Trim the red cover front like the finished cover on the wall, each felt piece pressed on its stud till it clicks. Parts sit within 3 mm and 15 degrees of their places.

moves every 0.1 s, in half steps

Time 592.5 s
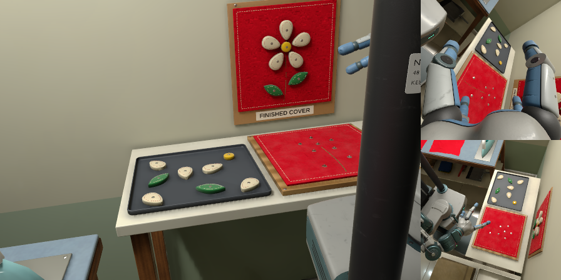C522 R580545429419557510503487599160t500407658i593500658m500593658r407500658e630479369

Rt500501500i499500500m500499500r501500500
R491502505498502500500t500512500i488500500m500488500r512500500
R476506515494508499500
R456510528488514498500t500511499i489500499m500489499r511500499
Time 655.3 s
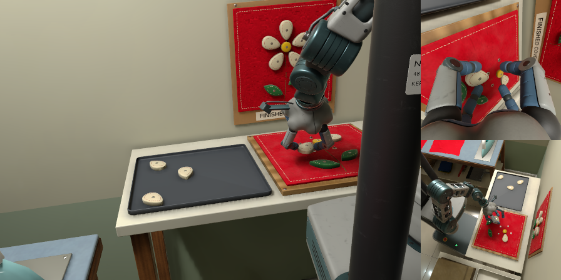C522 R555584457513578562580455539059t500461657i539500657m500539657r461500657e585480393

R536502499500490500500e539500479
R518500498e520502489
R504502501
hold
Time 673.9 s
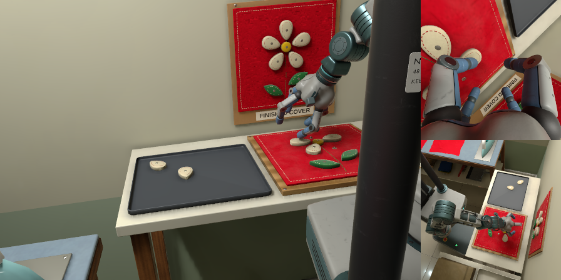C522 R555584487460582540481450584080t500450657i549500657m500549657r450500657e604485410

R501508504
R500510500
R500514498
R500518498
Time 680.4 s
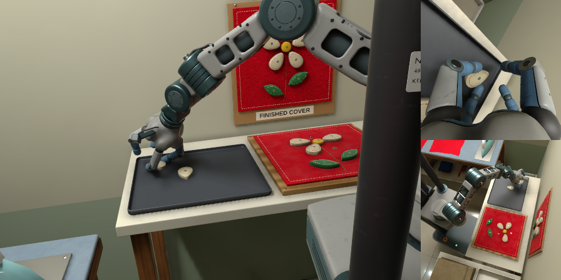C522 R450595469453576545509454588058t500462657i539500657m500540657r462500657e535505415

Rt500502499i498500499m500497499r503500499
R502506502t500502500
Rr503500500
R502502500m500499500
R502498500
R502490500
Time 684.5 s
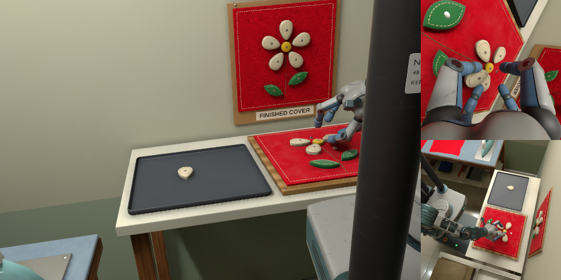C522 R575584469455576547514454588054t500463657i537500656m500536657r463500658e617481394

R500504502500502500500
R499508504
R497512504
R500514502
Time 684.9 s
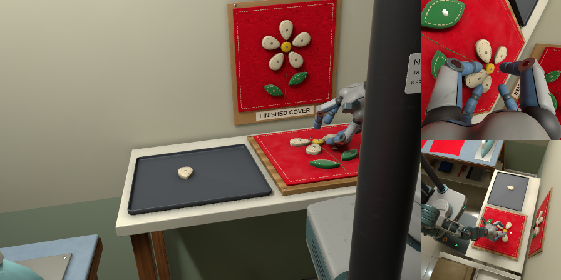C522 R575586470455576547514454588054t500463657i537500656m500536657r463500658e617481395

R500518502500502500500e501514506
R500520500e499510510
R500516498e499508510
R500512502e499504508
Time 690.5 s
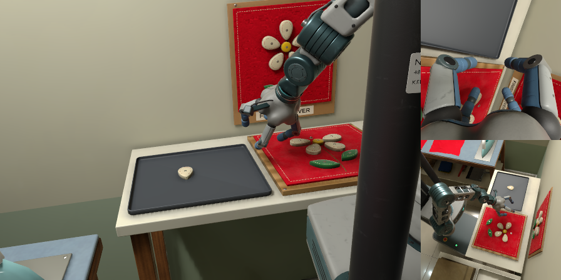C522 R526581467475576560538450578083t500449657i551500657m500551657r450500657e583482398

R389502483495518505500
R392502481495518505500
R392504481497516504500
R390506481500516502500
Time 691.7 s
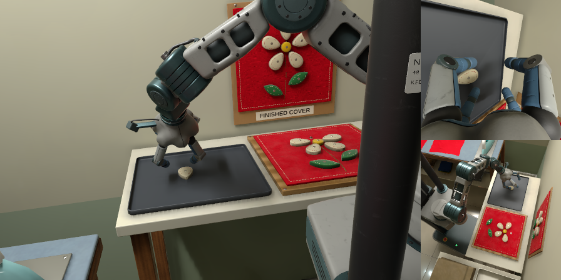C522 R471586457491577563563455564083t500449657i551500657m500551657r450500657e532500399

hold
hold
hold
hold
hold
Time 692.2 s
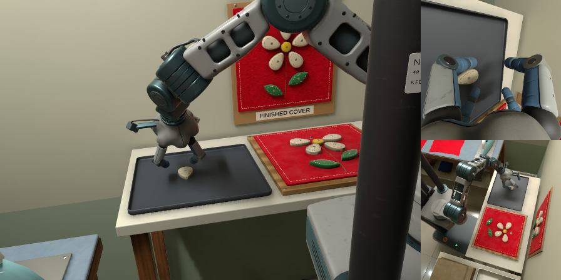C522 R471586457491577563563455564083t500449657i551500657m500551657r450500657e532500399

R508504501
R514510500500500498500
R516514500
R512518502
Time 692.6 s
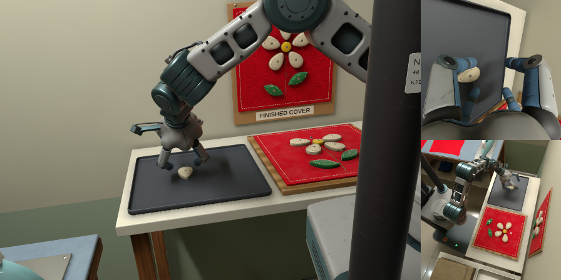C522 R473589457491577563562455564083t500449657i551500657m500551657r450500657e533501399

R506524503
R504528501
R500526500
R500522500
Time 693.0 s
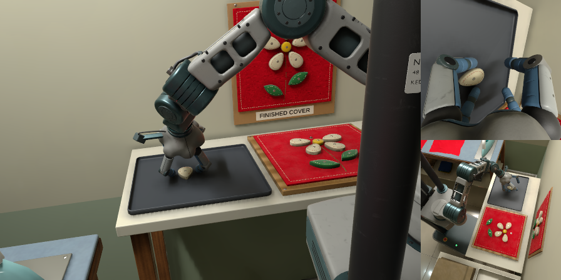C522 R474593457491577563562455564081t500450657i551500657m500551657r450500657e532503399

hold
R502514500r498500501
Rt500498501
Rt500497501
Rr495500501
R502512502t500496501r495500501
Rt500504501i494500500m500495500r503500501
R502514502502500498500t500510501i488500500m500489500r510500501
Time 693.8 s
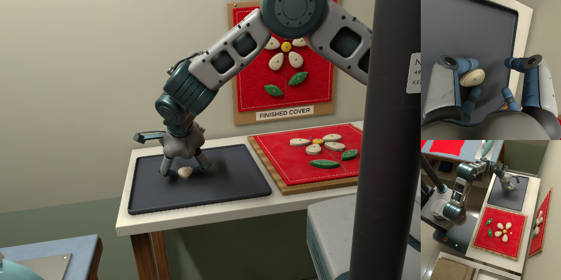C522 R474594457491578563563456564079t500452657i550500657m500550657r453500657e532503399

Rt500510501m500488501r510500501
Rt500504500i495500500m500490500r503500501
Rt500499500i496500500m500495500r498500500
R502504502t500502499m500498499r502500499
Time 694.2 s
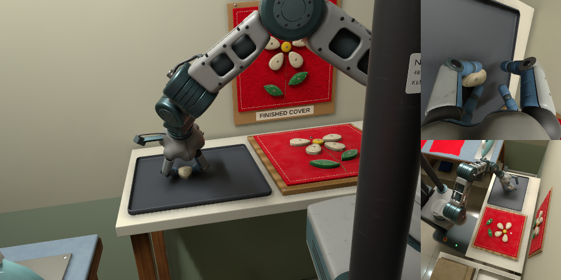C522 R474595457491577563562455564057t500462657i539500657m500538657r462500657e531503399

Rt500502500
R502502502
R502500502r502500500
R502494502
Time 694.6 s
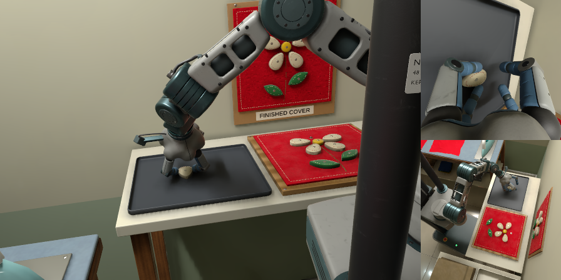C522 R474595457491577563562455564056t500462657i538500657m500538657r461500657e531503399

R500488500
R500476500e510494497
R502466500e517490496
R518458504
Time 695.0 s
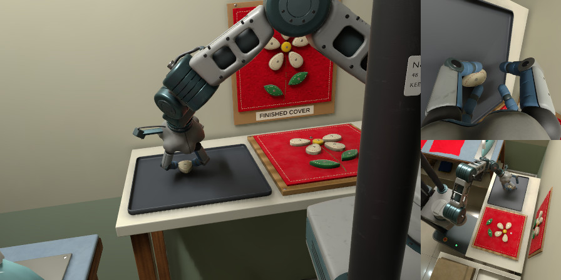C522 R474589457491577563562455564056t500462657i538500657m500538657r461500657e533502399

R537456507
R565468515
R584476520
R598488522
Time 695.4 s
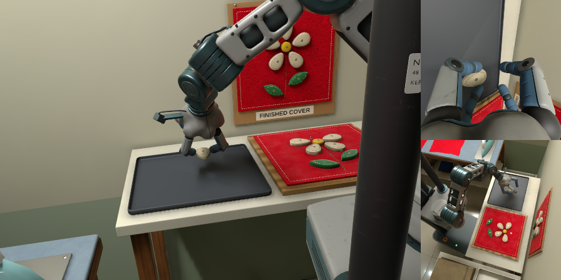C522 R489582461491577564562455564056t500462657i538500657m500538657r461500657e545495399

R604496522
R606500525
R608500525
R608500525
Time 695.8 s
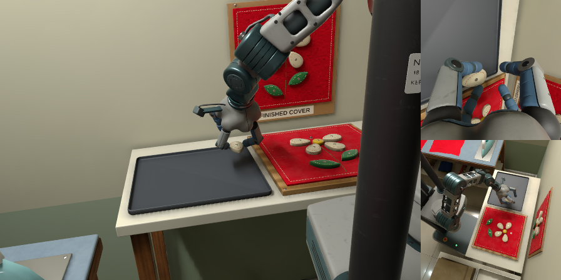C522 R512582466491577564562454564056t500462657i538500657m500538657r461500657e562488400

R608500525
R606500525498502500500
R606500525
R608500525
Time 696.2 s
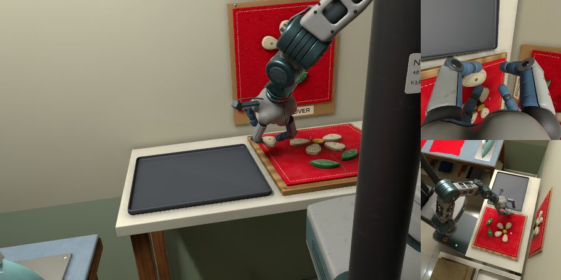C522 R535582471491577563563455563056t500462657i538500657m500538657r461500657e578484400

R608502525
R608504525
R606504525
R596504521
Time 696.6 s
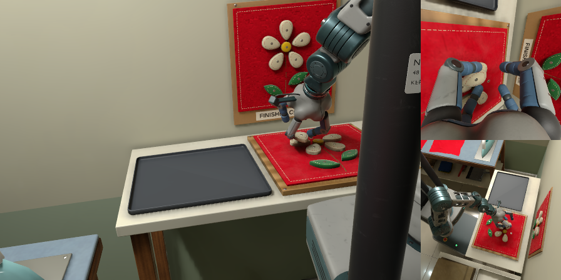C522 R557583476492577563563455563056t500462657i538500657m500538657r461500657e592481398

R580506517
R559506512500502500500
R537502509
R520500505
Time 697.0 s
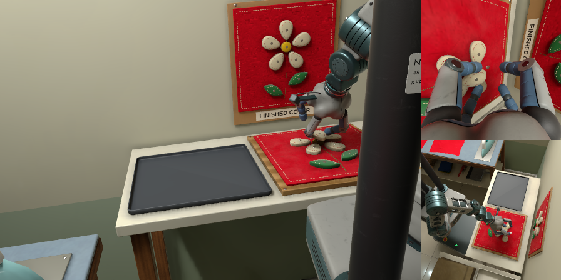C522 R568584479492577563563455563056t500462657i538500657m500538657r461500657e599481397

hold
hold
hold
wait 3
R498502518
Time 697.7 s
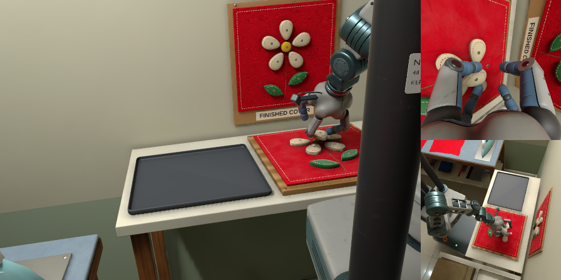C522 R569584479492577563563455563056t500462657i538500657m500538657r461500657e599481397

R495504538
R490508555
R490512561
R493512552500498500500e491524535
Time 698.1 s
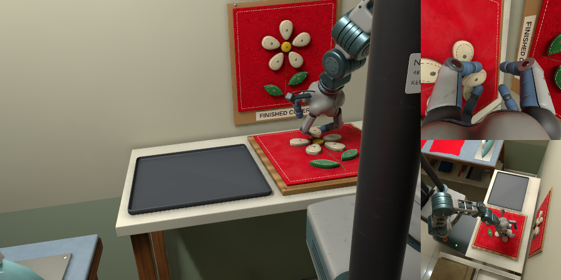C522 R567586489492577563563455563056t500462657i538500657m500538657r461500657e596483405

R495512536e495518524
R498512516
R497518504
R500516500
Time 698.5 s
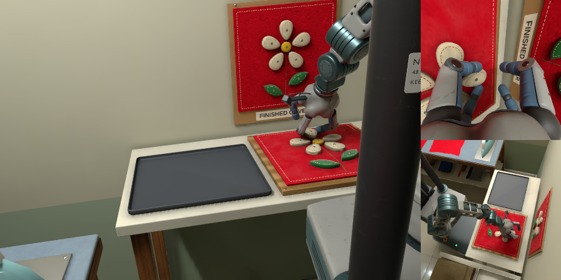C522 R566589494492577563563455564056t500462657i538500657m500538657r461500657e595487409

R502510498
R500508500
R500506500
hold
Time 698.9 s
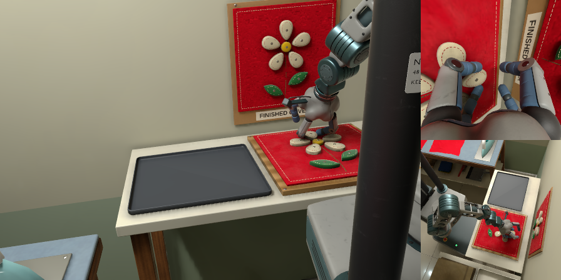C522 R567591494492577563563455563056t500462657i538500657m500538657r461500657e594487410

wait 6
Rt500501500r501501500
R500500500t500499500r501500500
R500498500t500498500i502500500m500502500r498500500
R500498500t500496500i505500500m500505500r495500500
R500496500t500489500i511500500m500510500r489500500
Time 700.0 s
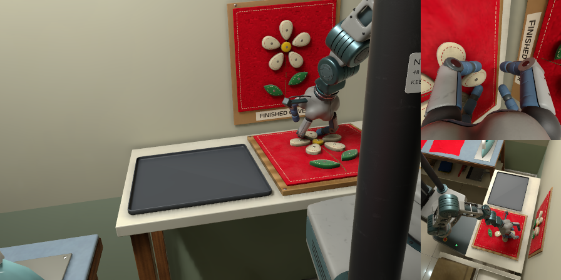C522 R567590494492577563563455563060t500460657i539500657m500539657r460500657e594487410

R500492500t500489500r489500500
R500484500t500493500r494500500
R502480500m500503500
R510476501501500492500
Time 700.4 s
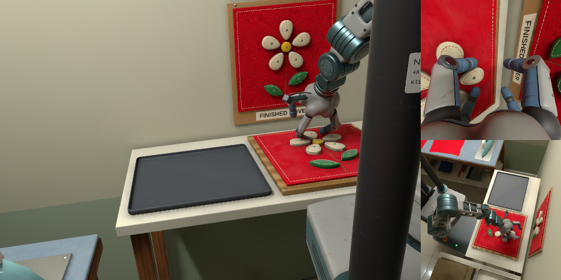C522 R567587494492577563563455563078t500450657i548500657m500548657r451500657e595486408

R520476503502500484500
R526482504503500478500t500501500
R530490504503500476500
R522498503502500482500
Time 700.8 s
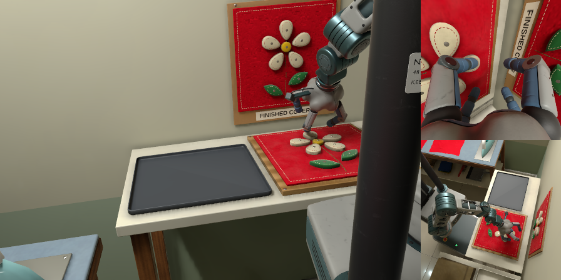C522 R572583495502576565556445563078t500451657i549500657m500548657r451500657e594485407

R510504501501500490500
R504508501
R502510500500502498500
R500514498
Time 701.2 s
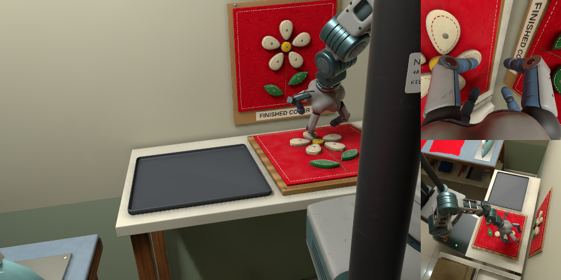C522 R574585495506576565553442562077t500452657i549500657m500548657r451500657e593485408

R498518498t500499500
R498524498
R500530498t500495501
R502532500t500492502
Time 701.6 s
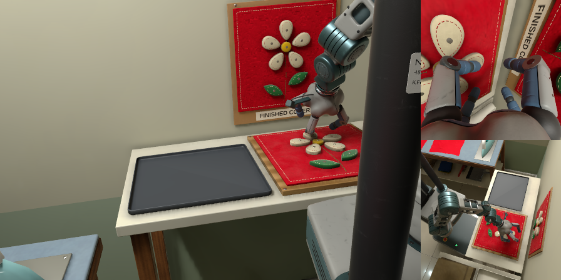C522 R573587494506576565554443562070t500459655i549500657m500548657r451500657e591486409

R504532503t500487503
Rt500483504
Rt500479505
Rt500476506m500501501
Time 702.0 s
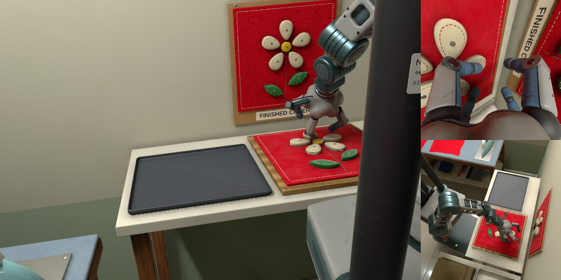C522 R572588494505576565554444562065t500464653i549500657m500548657r451500657e591486409

Rt500473506
Rt500471506
Rt500469505
R505526505t500464504i504500500m500503500r497500500
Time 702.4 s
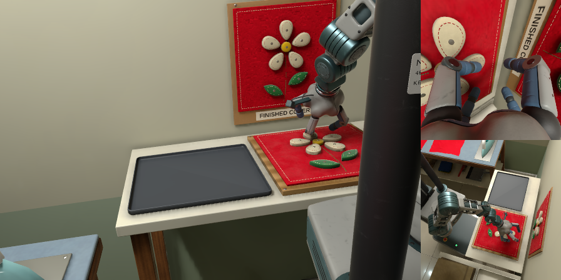C522 R573587494505576565554444562069t500461655i549500657m500549658r451500657e592486409

R505510505t500449499i516500500m500515500r485500500
R504492501501500496500t500436493i527500500m500527500r474500500
R498476484500500498500t500436488i524500500r476500500
R497464463498500502500t500446486m500515499
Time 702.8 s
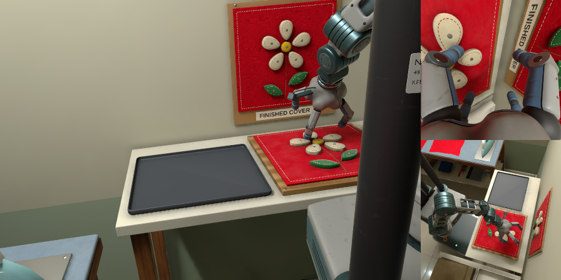C522 R574582493505577564555444563134t500418657i571500658m500571658r429500658e595484406

R501448452501502508500t500482494
R498440427498500514500t500496499
R507432420500502516500t500522508
R512434417498502516500t500523507
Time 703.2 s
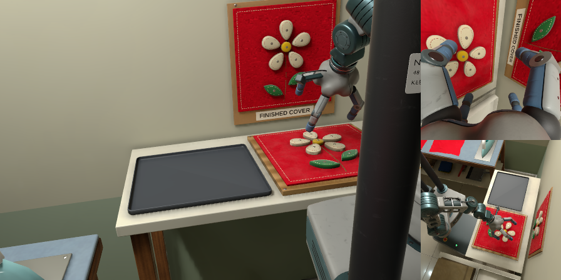C522 R574568478498577564561450562147t500411655i577500657m500577657r423500657e605478390

R510438413498504514500
R508446412498504512500t500508502
R505462422
R503480434498502502500
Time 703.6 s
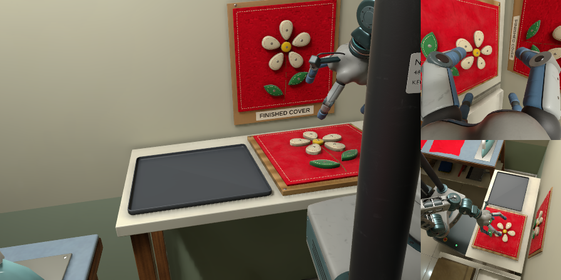C522 R576558461494576564565454561135t500423658i577500657m500577657r423500657e620476373

R501494452
R500498468e514502484
R500500484
hold
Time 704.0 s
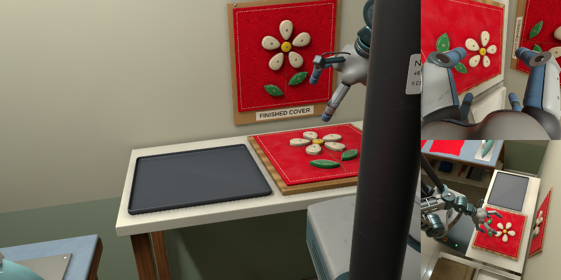C522 R576558455495577564565454560135t500423658i577500657m500577657r423500657e624476369

hold
hold
hold
hold
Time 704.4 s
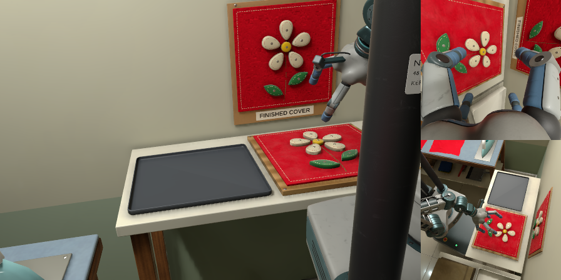C522 R576558455495577564565455561135t500423658i577500657m500577657r423500657e624476369

hold
hold
hold
hold
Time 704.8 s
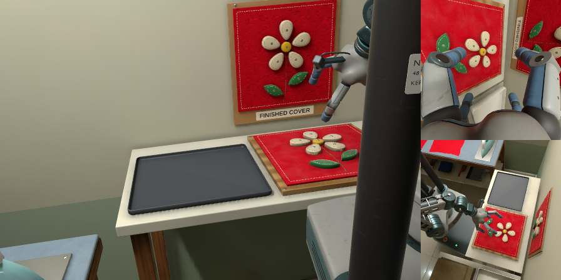C522 R576558455495577563565455561135t500423658i577500657m500577657r423500657e624476369

hold
hold
hold
hold
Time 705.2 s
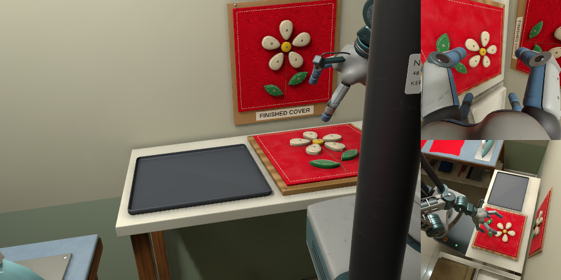C522 R576558455495577563565455561135t500423658i577500657m500577657r423500657e624476369

done
